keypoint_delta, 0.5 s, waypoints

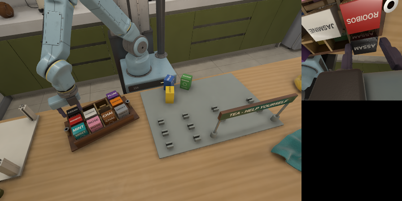R -330 474 422, 0 100 -1, -86 0 -51, 54. Base. Camera 555, -4 72 69, 100 6 0

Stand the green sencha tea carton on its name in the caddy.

R556458523494499500505499500
